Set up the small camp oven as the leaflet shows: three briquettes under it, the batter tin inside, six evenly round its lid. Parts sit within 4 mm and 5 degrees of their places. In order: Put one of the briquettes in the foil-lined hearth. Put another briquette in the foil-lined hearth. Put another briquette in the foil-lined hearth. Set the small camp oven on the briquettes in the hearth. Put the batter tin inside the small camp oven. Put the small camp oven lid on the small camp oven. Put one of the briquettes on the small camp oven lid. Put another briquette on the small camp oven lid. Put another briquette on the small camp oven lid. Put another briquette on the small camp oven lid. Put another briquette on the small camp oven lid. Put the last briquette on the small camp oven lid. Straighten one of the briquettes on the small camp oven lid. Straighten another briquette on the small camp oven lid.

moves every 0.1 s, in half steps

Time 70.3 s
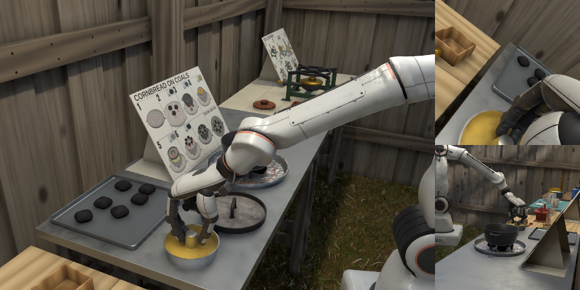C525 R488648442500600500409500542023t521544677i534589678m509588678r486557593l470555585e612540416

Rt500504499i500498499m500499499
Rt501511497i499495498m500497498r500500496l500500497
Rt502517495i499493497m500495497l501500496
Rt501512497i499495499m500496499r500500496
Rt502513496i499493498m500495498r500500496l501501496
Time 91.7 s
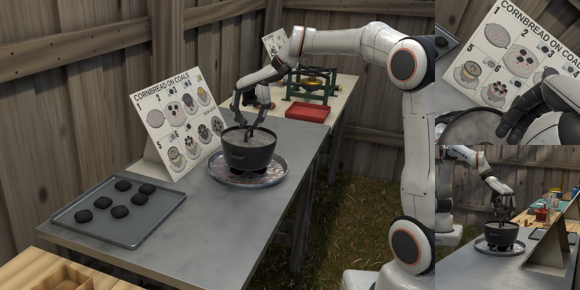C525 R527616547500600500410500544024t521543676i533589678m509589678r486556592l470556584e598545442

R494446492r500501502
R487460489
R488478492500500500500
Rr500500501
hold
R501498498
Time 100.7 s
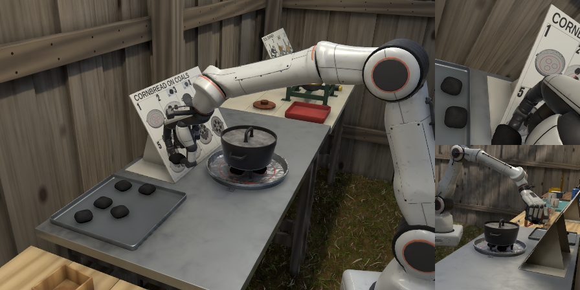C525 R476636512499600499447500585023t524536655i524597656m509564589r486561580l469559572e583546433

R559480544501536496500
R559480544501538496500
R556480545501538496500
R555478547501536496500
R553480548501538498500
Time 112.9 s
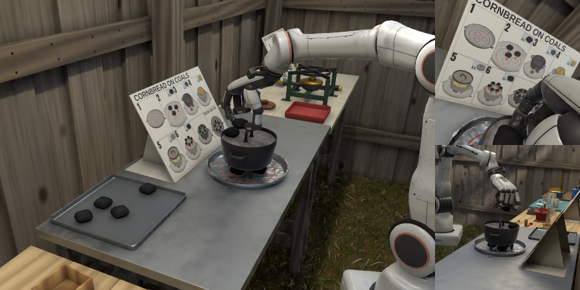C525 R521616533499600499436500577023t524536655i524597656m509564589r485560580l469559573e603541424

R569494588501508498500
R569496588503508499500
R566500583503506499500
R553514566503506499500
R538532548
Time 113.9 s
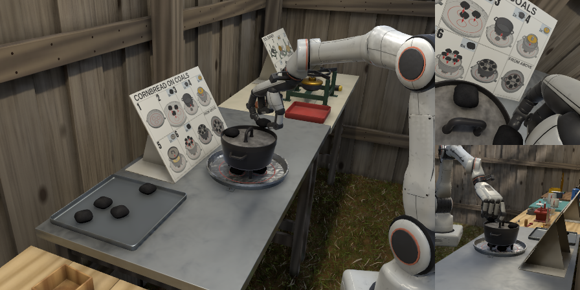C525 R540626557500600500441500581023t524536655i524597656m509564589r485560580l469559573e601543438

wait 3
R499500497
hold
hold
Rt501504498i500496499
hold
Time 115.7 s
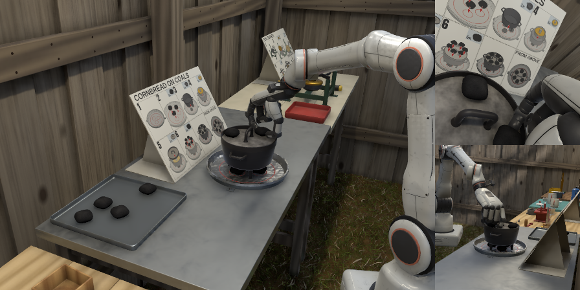C525 R539633556500600499442501581024t524536654i524598657m509564589r485560580l469559573e600544439

Rt500498500i500502500
hold
Rt500498500
hold
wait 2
R501478498t500498500r501500500l499500500
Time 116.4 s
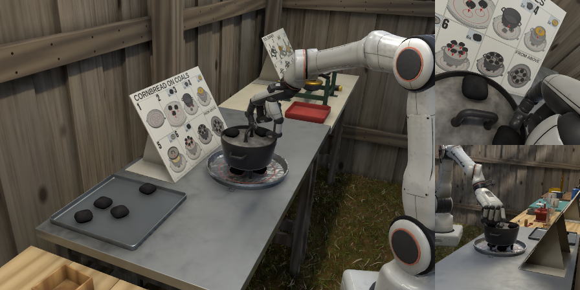C525 R539633556500600499442501581027t524534654i524600657m509564589r485560580l469559573e600544439

R499454497
R494434494m500499505r501499502l500498503
R484432486500502500500t499499502i499502501m500499508r500499505l501498504
R465450473m500499508r500496507l502497508
R446474462500502500500m500500509r499498508l501499505
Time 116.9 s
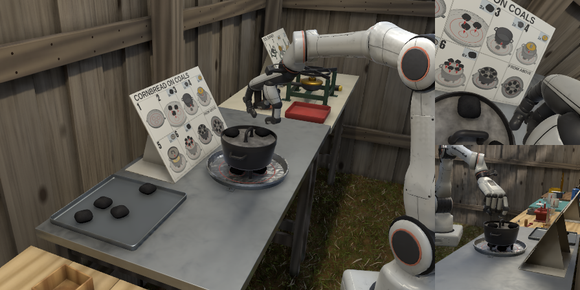C525 R535619553500600499442501582029t523532656i523602657m509563596r487558584l469557577e600543435

R428496451m500500508r499500506l501500504
R417512441500502500500m500499507r499501505l501500502
R414522438500504500500r500500503l500500502
R413522440500504500500r500500503l500500502
R415522440r500499502l500500502
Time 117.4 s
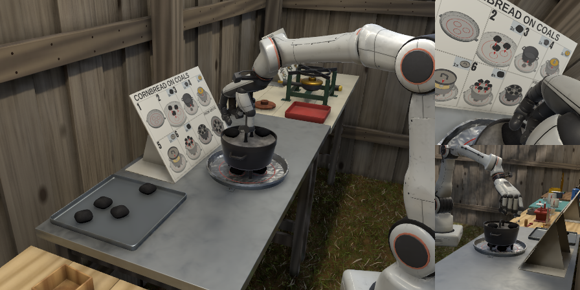C525 R513622538500600500445500584029t523531656i523602658m509561605r486558592l469556582e597542432

R416524438499502502500
R417522441499502502500l501499501
R415520440500502500500l501499501
R415522440500504500500
R414522438
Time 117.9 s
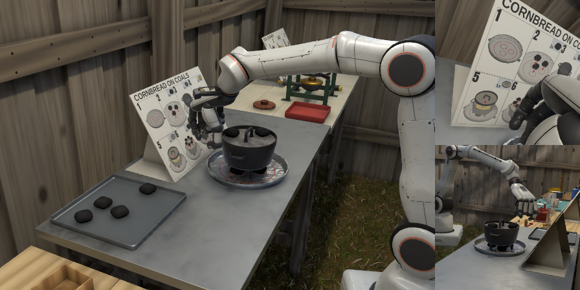C525 R490628523501600500448501585029t523531656i523602658m509561605r486557594l470555584e589544433

R415522440499502502500
R417522441499502502500
R417522441499502502500
R415522440499502502500
R416522438499504502500
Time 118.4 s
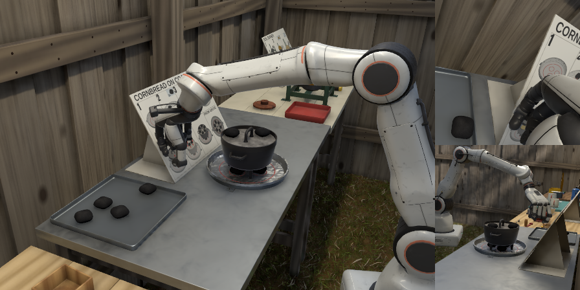C525 R466635507501600499450501586029t523531656i523602658m509561605r486557594l470555584e576548434

R416522438
R417520441499502502500
R417522441499502502500
R417522441499502502500
R417522441501502503500
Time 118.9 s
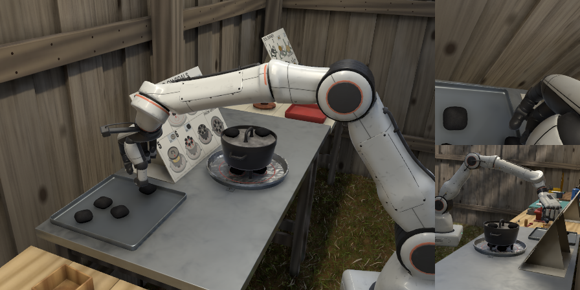C525 R442641491501600499452501588029t523531656i523602658m509561605r486557594l470555584e559557433

R415520440501504503500
R415522440
R420522444500502500500
R431524450
R444524459499502502500
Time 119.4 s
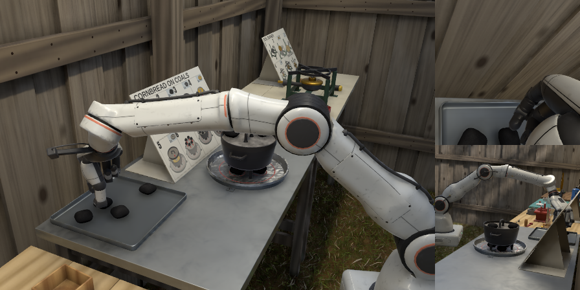C525 R420648476501600500455501589029t523531656i523602658m509561605r486557594l470555584e541574429

R461524471
R481514487
hold
R502496501
R502498501
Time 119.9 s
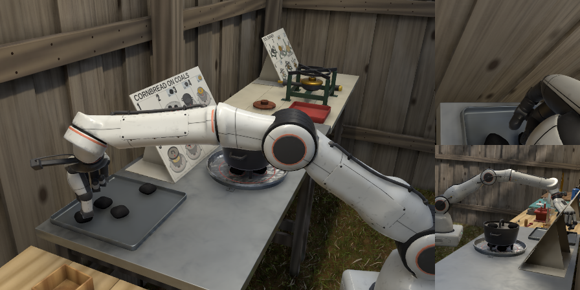C525 R415651472501600500456500590029t523531656i523602658m509561605r486557594l470555584e536579428

R502502501
R503514503499498502500
R502526507
R502530505
R501526503
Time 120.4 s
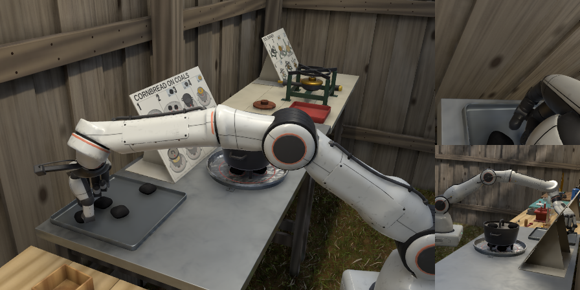C525 R415656473500600499455501589029t523531656i523602658m509561605r486557594l470555584e536579429

R502518501
R502512501
R500508506
R496504511
R495504515
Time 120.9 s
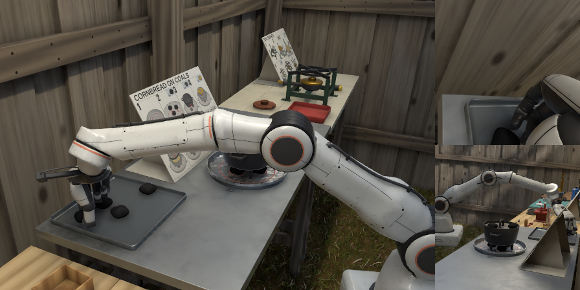C525 R414660474500600499455501589029t523531656i523602658m509561605r486557594l470555584e535581430

R495504513
R497506509
R499506502
R502506501i500501501
hold
hold
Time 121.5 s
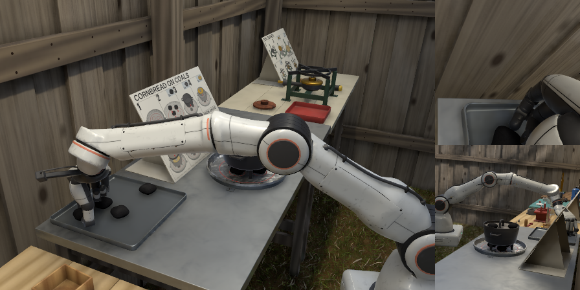C525 R413661476499600500455500589028t523531656i523601657m509561605r486557594l470555584e534583430

R503506499t500502499i500497500
Rt501504499i501495500
Ri501495500
Ri500496500
Rt500503499i500499500
Rt500505498i500497499m500500497r500501497l500501498
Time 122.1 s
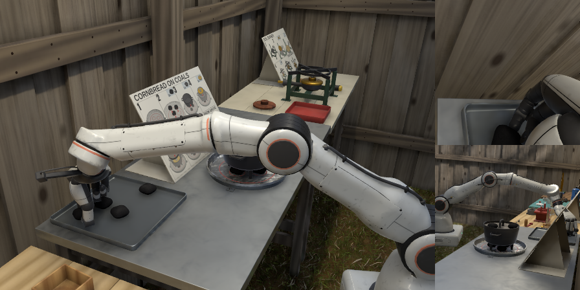C525 R413661476499600500455500589024t524534655i524597656m509561605r486557594l470555584e534583430

Rt500506498m500499495r500500496l501501496
Ri500496499r500500496
Rm500500495r500500496l501501496
Rt500504499m500500495r500500496l501501497
Rr500501496l501501497
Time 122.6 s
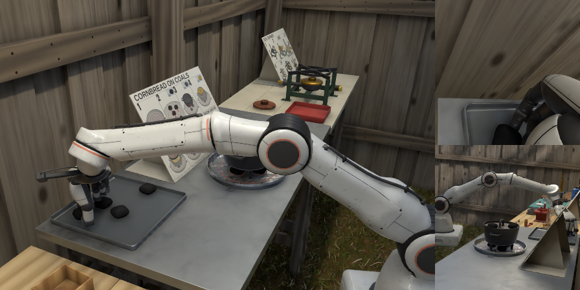C525 R413661476499600500455500589022t524536654i524597656m509561598r486557588l470557579e534583430

R503500499m500500496r500501496l500501497
R503490499m500500496r500501496l500501497
R503478499
R503464499m500501497r500501496l500501497
R503456499
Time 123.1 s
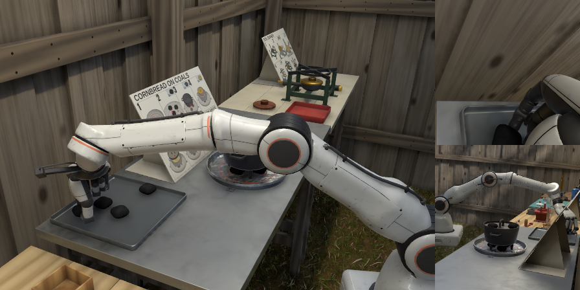C525 R413657476500600499455500589022t524536654i524597656m509561592r486558582l470559575e535582430

R503458499500498500500i501495499m500502498r499502498l500501498
R502466501
R502480501m500502498r499502499
hold
hold
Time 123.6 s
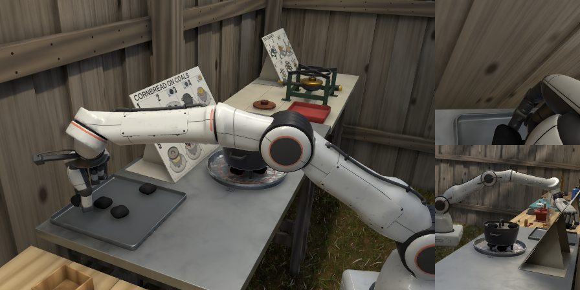C525 R413650476500600499454500589023t524536654i524597656m509564589r486560580l469560573e535581430

hold
hold
hold
R504496501
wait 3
R521492512500494500500
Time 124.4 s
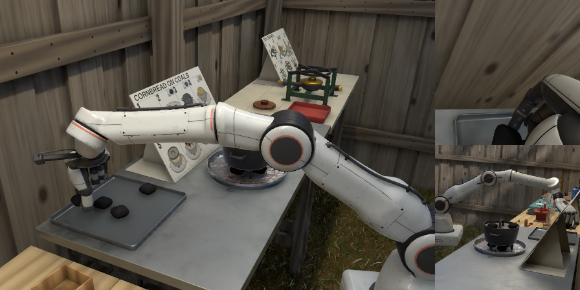C525 R414650476500600499454500589024t524536654i524597656m509564589r485560580l469560573e535581430

R544484524500488500500
R568474535499482502500
R583470540500478500500
R593468548500476500500
R597466549500474500500
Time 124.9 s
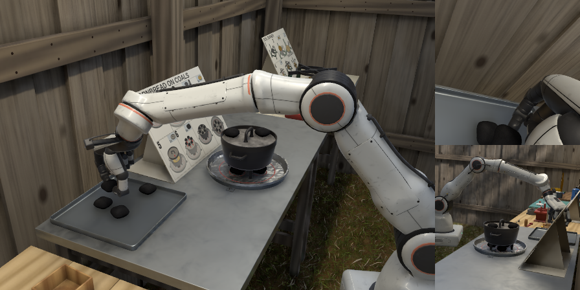C525 R431645485500600500439500579024t524536654i524597656m509564589r485560580l469560573e554561433

R599466550500472500500
R599466550500472500500
R596468551498474499500
R598466552498474499500
R599466550499472497500
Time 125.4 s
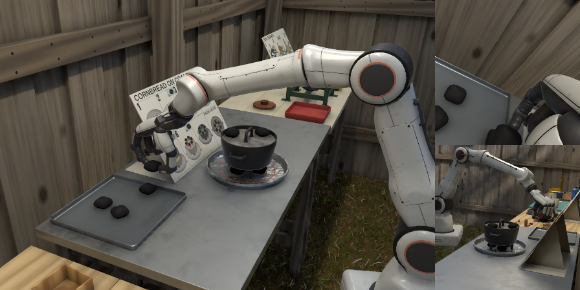C525 R461635500499600500419499559024t524536654i524597656m509564589r485560580l469560573e577548434

R597466549499472497500
R597466549498472499500
R599466550498472499500
R599466550499472497500
R597468549499474497500
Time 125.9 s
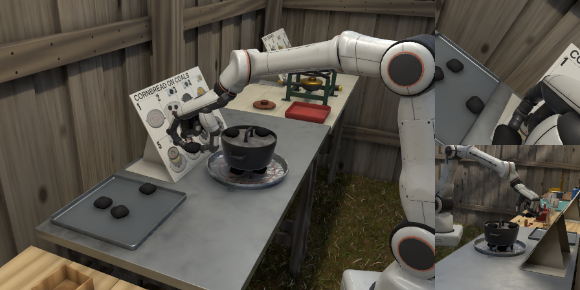C525 R487627513499600501407499536024t524536654i524597656m509564589r485560580l469560573e591544434

R595468551499474497500
R596466551499472497500
R597466549499472497500
R597468549497472497500
R597470549497472497500
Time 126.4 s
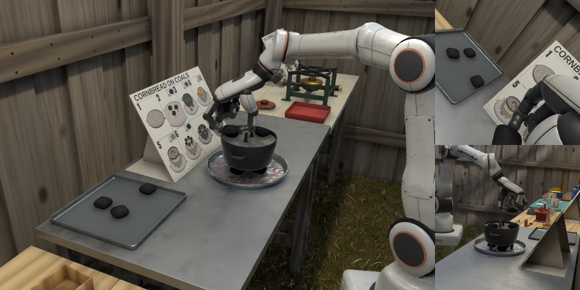C525 R513618527499600501401499510024t524536654i524597656m509564589r485560580l469560573e597543437

R593478548497472497500
R574500537497478497500
R550526526497486497500
R525544513497492497500
R511548506
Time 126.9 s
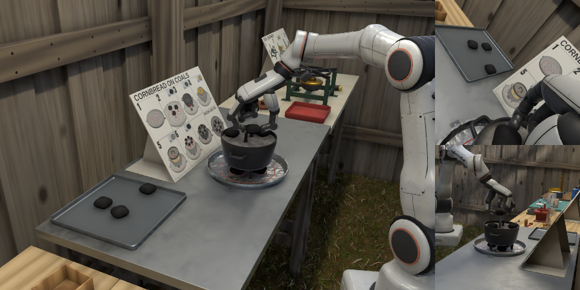C525 R528623534499600500400499496024t524536654i524597656m509564589r485560580l469560573e598545444

R504530499
R501508498
hold
R501498498
hold
hold
R499498497
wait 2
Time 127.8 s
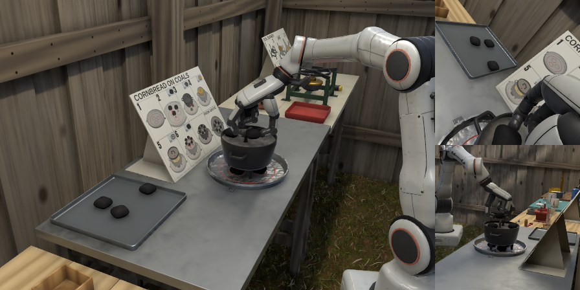C525 R528626534500600500400500496024t524536654i524597656m509564589r485560580l469560573e598546446

hold
R501514496
R502526494501498498500
R501530496
R499522497t501504500i500495498r500501499
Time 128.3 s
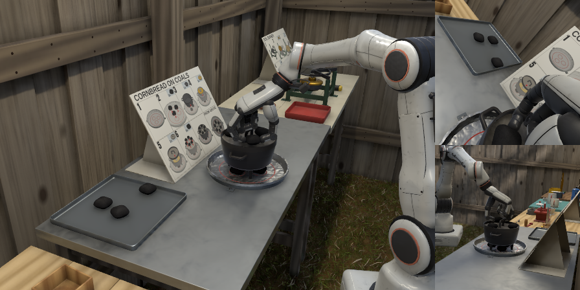C525 R528631534501600500400501495024t524536654i524597656m509564589r485560580l469560573e597546446

R499516497
R501510498t501503500i501496499
Rt500501499i500499500
R501500498t499500499i500501500r500499500
R501500498t499499499i500502500
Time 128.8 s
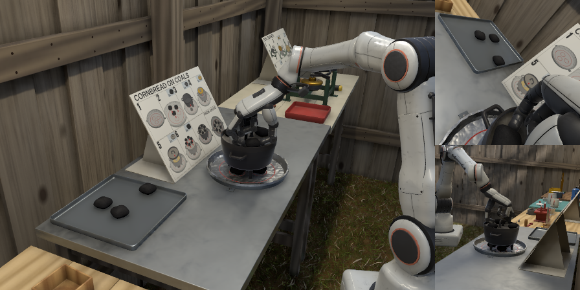C525 R528633534501600500400501495025t524535655i524598656m509564589r486560580l469560572e597546446

Rt499498500i500502500
Ri500502500
Rt500498500
Rt500498500
hold
Rt500498500
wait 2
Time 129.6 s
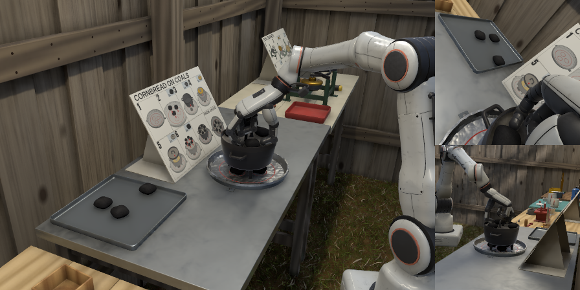C525 R528633534501600500400501495029t523532654i524600656m509564589r486560580l469560572e597546446

R501476498
R499452497
R492436493t500501500m500499505r500499502l500498503
R481438487500496500500t500500501i500502501m500498510r500499505
R459460473500492500500i499502501m500497511r501499505l500497508
